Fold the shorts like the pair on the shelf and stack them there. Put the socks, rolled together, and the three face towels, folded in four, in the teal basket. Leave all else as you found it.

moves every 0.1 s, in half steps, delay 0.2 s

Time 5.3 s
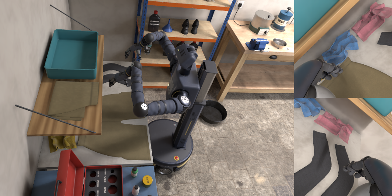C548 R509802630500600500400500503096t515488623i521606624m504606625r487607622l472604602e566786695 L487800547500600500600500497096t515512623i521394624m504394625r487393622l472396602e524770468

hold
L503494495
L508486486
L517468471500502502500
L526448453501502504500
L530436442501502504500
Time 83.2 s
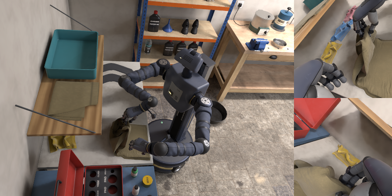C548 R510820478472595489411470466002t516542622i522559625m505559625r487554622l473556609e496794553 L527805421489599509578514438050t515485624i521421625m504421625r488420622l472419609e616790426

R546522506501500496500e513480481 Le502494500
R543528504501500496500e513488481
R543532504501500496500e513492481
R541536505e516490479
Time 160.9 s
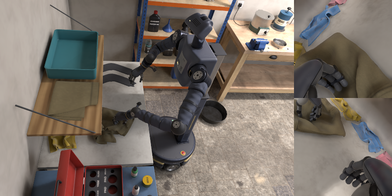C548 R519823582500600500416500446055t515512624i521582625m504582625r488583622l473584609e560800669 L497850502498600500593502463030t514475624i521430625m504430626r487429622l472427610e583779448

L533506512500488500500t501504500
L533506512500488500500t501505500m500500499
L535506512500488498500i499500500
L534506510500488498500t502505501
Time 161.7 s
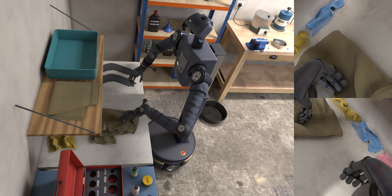C548 R519823582500600500416500446055t515512624i521582625m504582625r488583622l473584609e560800669 L510851507498600500598502479030t514475624i521429626m504430625r488429622l472427610e592784447

L535508512500488498500t503506501
L535508512500488498500t503507501i500501499
L534506510500490498500
L528506509500492500500m500500501
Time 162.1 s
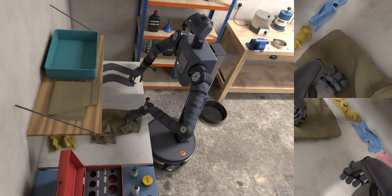C548 R519823582500600500416500446055t515512624i521582625m504582625r488583622l473584609e560800669 L516851509498600500599502488030t514475624i521430626m504429625r488429622l472427610e596786448

L519508505500494500500t503507501
L511508504t501500500i500499500r500505500l500505500
Lt501494499i500502500m500501499
Lt501492499i500503500m500502499
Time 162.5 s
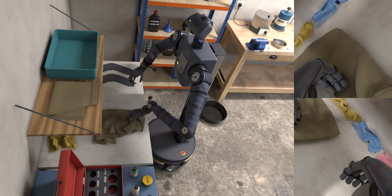C548 R519823582500600500416500446055t515512624i521582625m504582625r488583622l473584609e560800669 L521851511498600500600502493031t515476624i521430625m504430626r488429622l472427610e598787448

hold
Lt501496500r500501500l500501500
Lt501499500r500502500l500502500
Lt501500500i500501500
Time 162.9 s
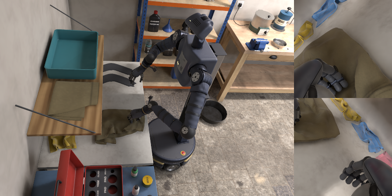C548 R519823582500600500416500446055t515512624i521582625m504582625r488583622l473584609e560800669 L521851511498600500600502493024t515470623i521432625m504431625r488434622l472432610e598788448

Lt501501500r500502500l500502500
hold
Lt501502500
Lt501502501i501500500
L504506499500498500500i500499500
L508506501500496500500t501502501
L514506501500494498500
L523506506502492498500
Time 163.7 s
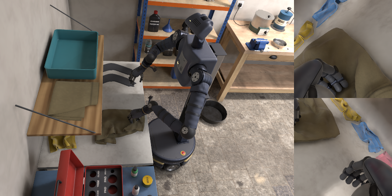C548 R519823582500600500416500446055t515512624i521582625m504582625r488583622l473584609e560800669 L521851511498600500600502495024t515470623i521431625m504431625r488436622l472434610e598788448

L530506507502488500500
L534506506500486500500t501504501
L534506506500488498500
L532506506500488498500
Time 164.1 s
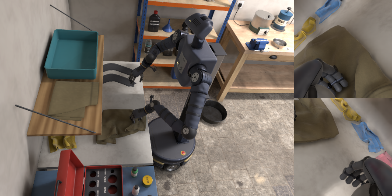C548 R519823582500600500416500446055t515512624i521582625m504582625r488583622l473584609e560800669 L526851512498600500600502502024t514470623i521430625m504431625r488436622l472434610e601790449

L532508506500488500500
L532508506500488500500
L532506506500486498500
L532506506500486498500
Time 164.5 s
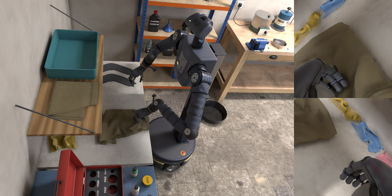C548 R519823582500600500416500446055t515512624i521582625m504582625r488583622l473584609e560800669 L532851513498600500599502511024t514470623i521430625m504431625r488436622l472434610e605792450

L529506505500490500500
L521506504500492500500
L513506502
hold
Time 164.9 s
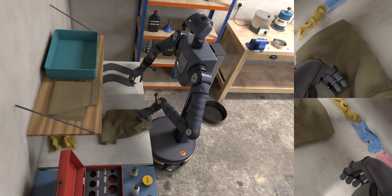C548 R519823582500600500416500446055t515512624i521582625m504582625r488583622l473584609e560800669 L537851514498600500598502518024t514470623i521431625m504431625r488436622l472434610e608794452

hold
hold
L502498500
L506492499500502500500t501508502i500497501m500497501r500496500l500496500
L506480497500504502500t501513501i500492501m500491501r500488500l500488500
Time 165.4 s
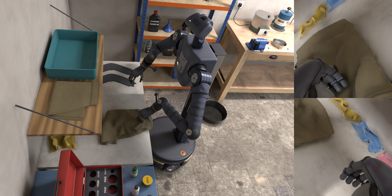C548 R519823582500600500416500446055t515512624i521582625m504582625r488583622l473584609e560800669 L537850515498600500598502519024t514471623i521431625m504431625r488436622l472434610e608794452

L505466493500506502500t500515500i500488500m500488500r500483500l500487500
L502460489500508502500t500513500m500490500r500486500l501488499
L502460487498508502500t500507500l501492499
L502464487498508502500
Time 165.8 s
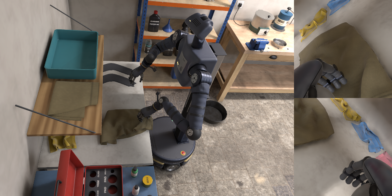C548 R519823582500600500416500446055t515512624i521582625m504582625r488583622l473584609e560800669 L538844513497600500599503515050t515486624i521420625m504420625r488421622l472421610e609790449

L501466486501508504500l500497500
L500466480501506504500
L502468475501506504500
L503470471500508502500
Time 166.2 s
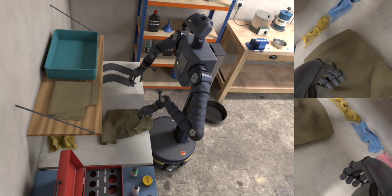C548 R519823582500600500416500446055t515512624i521582625m504582625r488583622l473584609e560800669 L539837510494600500599506509055t515488625i521418625m504418625r488418622l473416609e610784444

L501472469500508502500
L500480476500506502500
L499488486
L501494494
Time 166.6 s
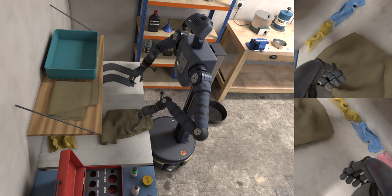C548 R519823581500600500416500446055t515512624i521582625m504582625r488583622l473584609e560800669 L539831504492600500600508504055t515488625i521418625m504418625r488418622l473415609e613775439

hold
hold
hold
B496500502
B485500508
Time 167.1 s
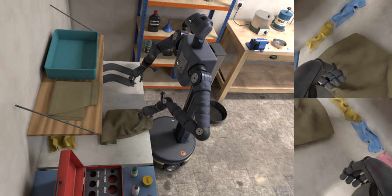C548 R519823582500600500416500446055t515512624i521582625m504582625r488583622l473584609e560800669 L539830503492600500600508504055t515488625i521418625m504418625r488418622l473415609e614773438

B470500516
B456499524
B447498530
B443498531
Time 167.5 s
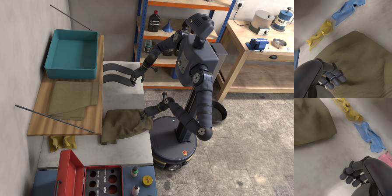C548 R526824581501600500417500444055t515512624i521582625m504582625r488583622l473584609e568800669 L548831503493600500600507506055t515488625i521418625m504418625r488418622l473415609e630773440

B445498528
B452499523
B464499517
B479500510
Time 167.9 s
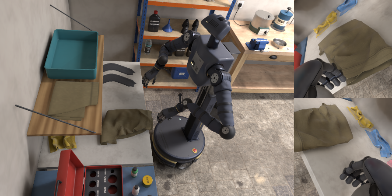C548 R550823578500600500422500437055t515512624i521582625m504582625r488583622l473584609e582800670 L579830502492600499599508515055t515488625i521418625m504418625r488418622l473415609e664773447

hold
hold
hold
L498500500
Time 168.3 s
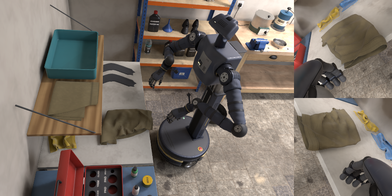C548 R558823577500600500424500435055t515512624i521582625m504582625r488583622l473584609e585800670 L589830503492600499598508518055t515488625i521418625m504418625r488418622l473415609e671773449

hold
hold
hold
hold
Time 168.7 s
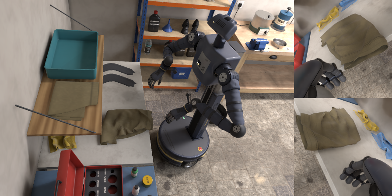C548 R557823578500600500424500435055t515512624i521582625m504582625r488583622l473584609e585800670 L588830503492600499598508518055t515488625i521418625m504418625r488418622l473415609e671773449

R503504493496502501500t500495500i500506500m500506500r500505500l500502500
R509508484492506503500
R515516469487510506500
R518524456481514509500t500498500i500501500m500501500l500501500
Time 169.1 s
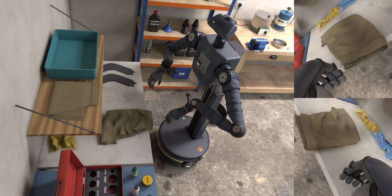C548 R557824576500600498423498436060t515510625i521585625m504585625r488585622l473585609e587801669 L587830503493600499598507518055t515488625i521418625m504418625r488418622l473415609e671773449

R520530452480516512500l500501500
R520530452478516514500l500502500
R520530452478514514500l500502500
R518530452480514514500l500502500
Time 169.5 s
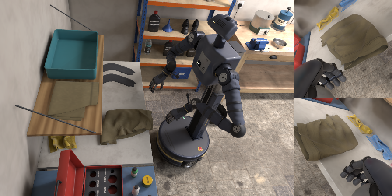C548 R561829567492599485418485445066t515507625i521587625m504587625r488587622l473587609e597809664 L587830503492600499598508518055t515488625i521418625m504418625r488418622l473415609e671773449

R512532453480514516500
R508532454480514516500e554524470
R506532454481514518500e551520466
R506532454481514518500e552520462
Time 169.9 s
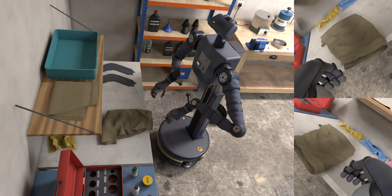C548 R564836556479594472415468457066t515506625i521587625m504587625r488587622l473588609e610815658 L587830503492600499598508518055t515488625i521418625m504418625r488418622l473415609e671773449

R504536453481514520500e555518456
R501540451480514524500e552516450
R501544449480514526500e545514443
R501544449480514526500e529512438
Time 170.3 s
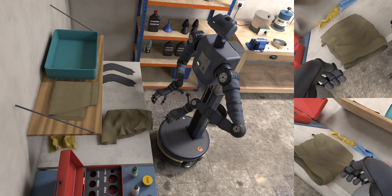C548 R564843545463585463417452472066t515506625i521587625m504587625r488587622l473588610e621819648 L587830503492600499598508518055t515488625i521418625m504418625r488418622l473415609e671773449

R500538453482514524500
R497530460485510521500
R495520470490506514500
R493510481495504507500
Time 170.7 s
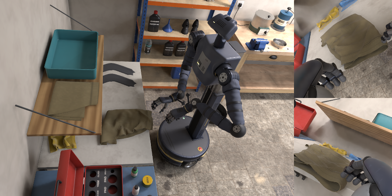C548 R563851535445571457425435488066t515506625i521587625m504587625r488587622l473588610e625821636 L587830503492600499598508518055t515488625i521418625m504418625r488418622l473415609e671773449

R488502488498502502500
R484498491
R479500494
R473500495
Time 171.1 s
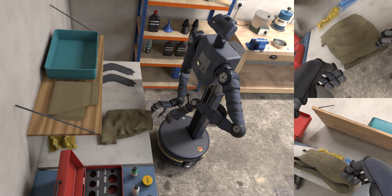C548 R561853530441567455428431491066t515506625i521587625m504587625r488587622l473588610e623821631 L587830503492600499598508518055t515488625i521418625m504418625r488418622l473415609e671773449

R467500496
R465500496
R463500499
R461498499
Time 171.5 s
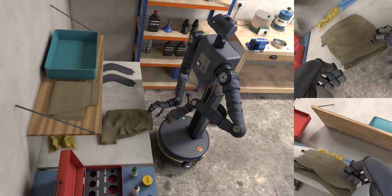C548 R555853529441567456428431491066t515506625i521587625m504587625r488587622l473588610e619821629 L587830503492600499598508518055t515488625i521418625m504418625r488418622l473415609e671773449

R467500500
R480502502
R492500501
hold
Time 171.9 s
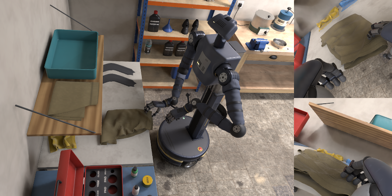C548 R548853529441567456428431491066t515506625i521587625m504587625r488587622l473588610e615821628 L587830503492600499598508518055t515488625i521418625m504418625r488418622l473415609e671773449

hold
hold
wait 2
R498498500
R494496499
